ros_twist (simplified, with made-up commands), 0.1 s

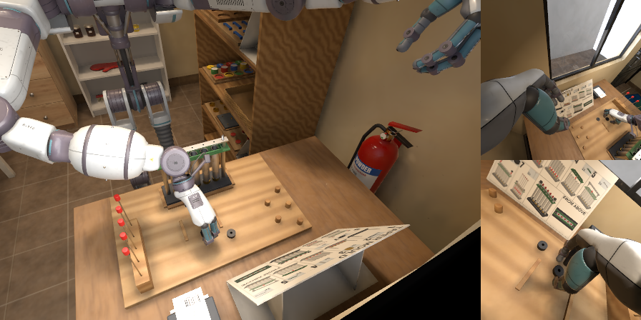R 711 83 51, 0 0 -100, 99 13 0, 39, tips 21 29 153, 34 88 155, 9 88 154. L 809 541 596, -26 -47 -85, -96 21 18, 42, tips 22 -27 153, 30 -89 155, 6 -89 154. Base. Camera 1145 -17 807, -63 32 -71, 41 91 4

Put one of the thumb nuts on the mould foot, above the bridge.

right_twist: {linear: {x: 0.001, y: 0.000, z: -0.038}, angular: {x: 0.00, y: 0.00, z: 0.00}}
right_gripper: {position: 0.029}
right_thumb: {thumb_x: 0.000, thumb_y: 0.000, thumb_z: 0.000}
right_index: {index_x: 0.000, index_y: -0.010, index_z: 0.000}
right_middle: {middle_x: 0.000, middle_y: -0.010, middle_z: 0.000}
left_twist: {linear: {x: 0.000, y: 0.000, z: 0.000}, angular: {x: 0.00, y: 0.00, z: 0.00}}
left_gripper: {position: 0.042}
left_thumb: {thumb_x: 0.000, thumb_y: 0.000, thumb_z: 0.000}
left_index: {index_x: 0.000, index_y: 0.000, index_z: 0.000}
left_middle: {middle_x: 0.000, middle_y: 0.000, middle_z: 0.000}
cmd_vel: {linear: {x: 0.000, y: 0.000}, angular: {z: 0.00}}
